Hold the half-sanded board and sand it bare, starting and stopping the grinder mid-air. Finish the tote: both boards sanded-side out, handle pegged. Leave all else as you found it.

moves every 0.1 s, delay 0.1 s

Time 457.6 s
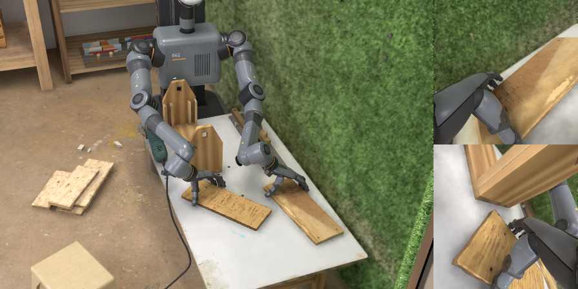C536 R502854648531593482559496580096t516468610i530615619m506615620r482612619e438792711 L580852650508599485404504474096t517533609i531374610m506380617r481382615e547798741

Rm500495503 L498503500t499500500m500506503r501507504
R492501496500506500500t501507504i499492503m500498500r500499501e481505500 L490504502500505501500m500507504r501508504
R483501493500514500500m500499499r500501500e460512501 L480504505500510501500t500494504i500504503m500504501r500500499
R476500491500518500500t500506505m500497500r500500501 L475503508500512502500
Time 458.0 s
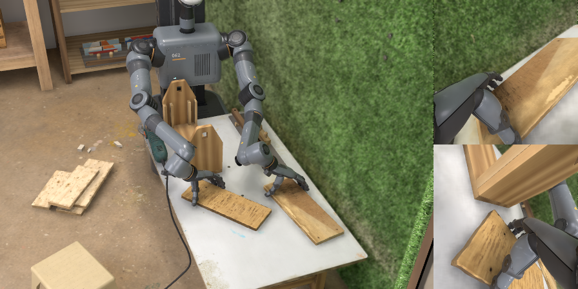C536 R501854647531593481562496579096t516468610i530615619m506614622r482607620e435793711 L579852650509599486403505476096t517533609i531374610m506382620r481385618e549800742

R475501491500519499500t502504504i500496502m500495501 L473503507500512502500t499492505i500505503m500506501
R474501491500519499500 L474503507500513501500t497495503i500504502e516515515
R474500493501519499500m500494502r500499500 L475503508500513501500t498497502i500503502m500507502r500501500e514513514
R475500495501519499500i499494503m500492502r500498500 L483503506500509501500t499499501i500501501m500503501
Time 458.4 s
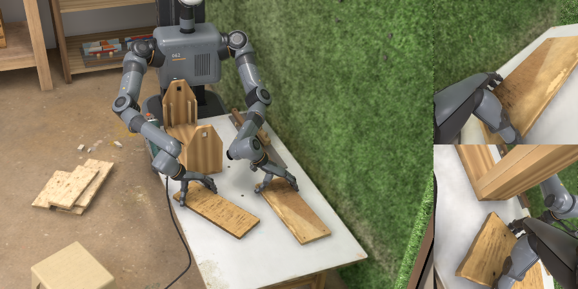C536 R491853643524593473580497560096t515474616i530614619m506616620r482608621e417798713 L568852653505599484400504493096t519531611i531375611m506380619r481385616e556807749

R476500496500519499500 Lt500501499i500499500m500499500r500499500
R477499497500518500500t502500500i499492503m500491502r500499500 L499503502t500502498i500499499m500499499r500498499
R476499498500518500500 Lt500503497i500498498m500499498r500498499
R475499498500519499500t501501500i499491503m500490502 Lt500503498i500498498m500498498r500497498
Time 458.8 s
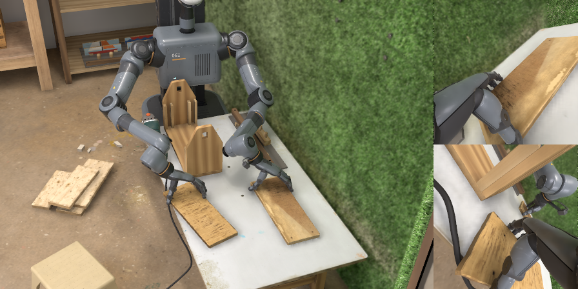C536 R481853641516593467593497537096t516474616i530614620m506616621r482606621e403800718 L564852654504599484400504501096t519532610i531373610m506378618r481384616e558810751

R476500499500518499500t501501501i500493503m500492502 Lt500504497i500496496m500496497r500496497
R484500500500512499500t500500501i500498501m500497501 Lt500504497r500496497
R493501500500505500500t500499500i500501500m500501500 Lr500497497
Rt500499500i500502499m500503499r500502500 Lt500501499i500501501r500499499
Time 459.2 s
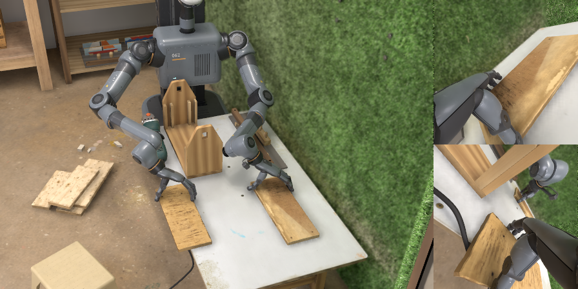C536 R472852641509593464599496515096t515474616i530612620m506614621r482606621e393801723 L564853654503599484400504501096t519536607i532369606m506375615r481380613e558810751

Rt501497498i500502498m500502498r500503499 Lt499499501i500503503m500497496r500496496
Rt501496497i500502498m500502498r500503498 Lt498497502i500504503m500496495r499493495
Rt501493493i501505495m500506495r499506496 Lm500497496r499494495
Rt501492492i501511492m500509493r498514490 Li500502501m500499498
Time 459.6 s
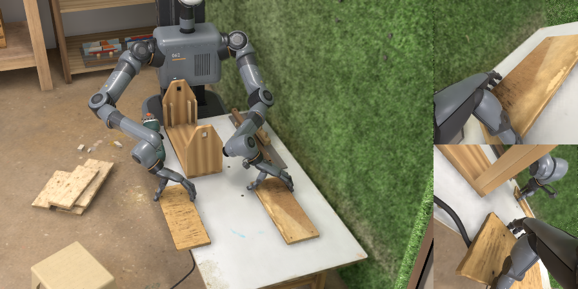C536 R471853641508593464599497514096t516472615i530616618m506618619r482608620e393801723 L564853654503599484400503501096t518536607i532371608m506372612r480375609e558810751

Rt501491491i501509493r499513492
Rt500486488i501505496m500504496r499509494
Rt499488490m500501499r499506496 Li500502502
Rt499495494 Lt499498501
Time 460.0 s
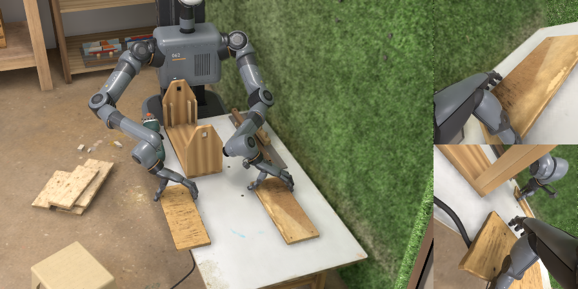C536 R471853641508593464599496514096t518472614i531625610m506626612r480622612e393801723 L564853654503599484400503501096t517535607i532372608m506371610r480372606e558810751

Rt500499499 L500498500
Rr500501499 L501483497501503499500i500502501
L504467494503506498500i500503501m500503502r500502502
L507468489505510496500t500501499i500501500m500506504r501505504
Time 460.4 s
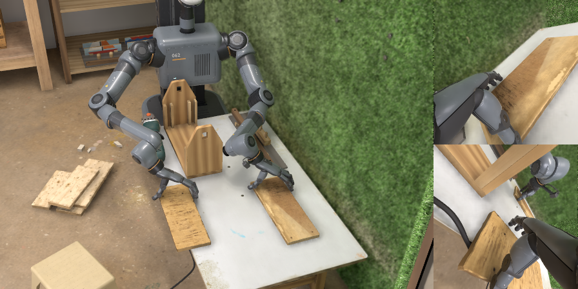C536 R471853641508593464599497514096t517468609i531625610m506627612r480625609e393801723 L564850654503599484400504503096t517533609i531373610m506371610r480372606e559809751

L509480485507513495500m500506504
L509491483508515495500i500498499m500505504r501505504
R500498500 L509494484508516495500t500497502i500500501m500501500r500504503
R499484500501502499500e495491499 L510496485507516495500t500486509i500507504m500503501
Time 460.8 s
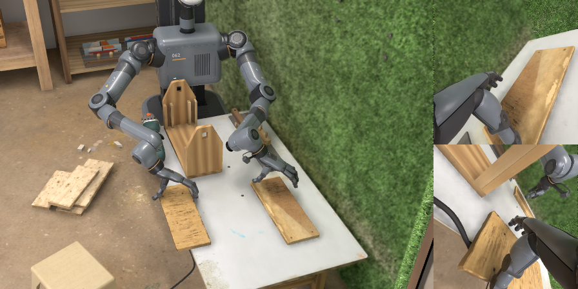C536 R471853641508593464599496514096t517468609i531625610m506627612r480626609e393801723 L568840649508599493403509521096t517534608i531374610m506377614r480377610e559802746

R497469499503505497500t500501502i500499501m500497502r500498502 L511497486506516495500t500497503i500504503m500502501r500502502
R495471496505509494500t500505505i499493505m500491506r501492506 L512498487506517496500t500496504i499504503m500502502r500501501
R493484495507512493500t500512508i499489508m500487509r501488509 L513500488506517497500t500501501i500501502
R492494494508514492500t500512507i499489508m500488508r501487508 L513501489505517497500m500499500
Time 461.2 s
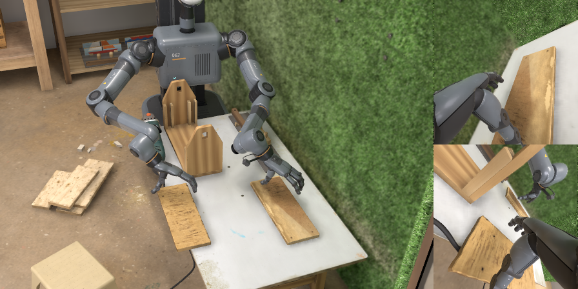C536 R470843640510594467599492506096t517469612i531623612m506623614r480623611e390797723 L573839643514599501412512545096t517527614i531378613m506380616r481380613e558797744

R492496494507514491500i499490507m500488507r501488507 L513502490504518498500t500491505i500505502m500503501
R492498494507514491500i499489506m500488504r501488504 L514503492504518499500t500503499i500502501m500500501
R492500495508514492500t500502501i499489506m500488503r501489503 L515504493503517500500t500500501i500502501m500501500
R492500494508514492500t499504502i499489504m500489501r501490501 L516505494503517500500t500494503i500505503m500503501
